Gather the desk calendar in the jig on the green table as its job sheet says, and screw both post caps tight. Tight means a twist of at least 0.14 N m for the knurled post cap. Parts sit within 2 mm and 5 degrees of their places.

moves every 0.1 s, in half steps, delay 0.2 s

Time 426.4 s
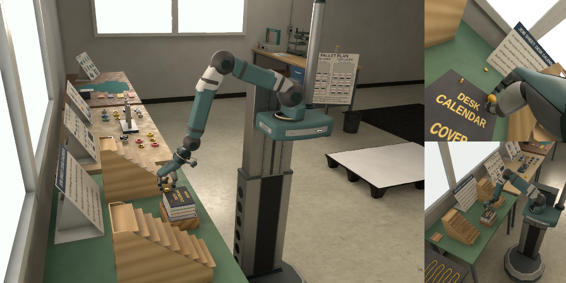C523 R456698581500600500403500475012t516528624i515564626m507545570e514563600

Rt486504500i514497500
Rt486507500i514494500
Rt492508500i508492499
Rt501510500i500490499
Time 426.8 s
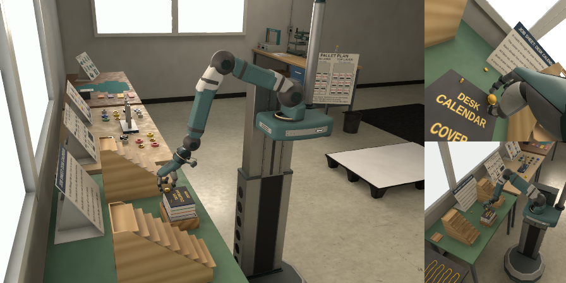C523 R457698581500600500403500475013t506527624i526566626m507545570e514563600

Rt508512499i494487497
Rt510513498i493487496
Rt511508499i494492497
hold
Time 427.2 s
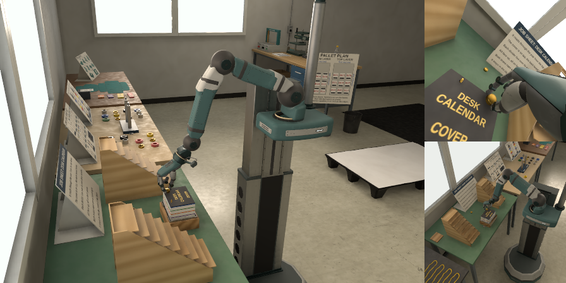C523 R457698581500600500403500475001t503535624i529556625m507545570e514563600

Rt512508498i494493497
Rt512510497i494492496
Rt512511496i494491496
Rt512512496i495490496
